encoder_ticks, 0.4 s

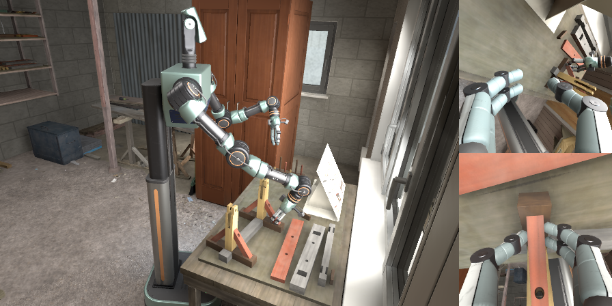R joints 39 0 31 12 -93 118, 494 -188 70, -39 20 -90, -49 -87 2, 20, tips 0 -18 145, 12 19 147, -12 19 146. L joints 16 26 101 60 -102 118, 506 235 299, 12 -54 -83, 16 -82 56, 34, tips 0 26 145, 12 -25 146, -12 -26 146. Torso joints 878. Base. Camera 328 -1371 915, -5 91 -40, 100 7 3
2490,2046,2406,2181,985,3391,20,0,-18,145,12,19,147,-12,19,146,2233,2339,3202,2734,883,3388,34,0,26,145,12,-25,146,-12,-26,146,878,0,0,2048

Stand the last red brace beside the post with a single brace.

2485,2050,2444,2183,954,3396,39,0,-29,145,12,28,147,-12,28,146,2067,2453,3273,2737,1159,3267,36,0,27,145,12,-26,147,-12,-26,147,879,0,0,2048
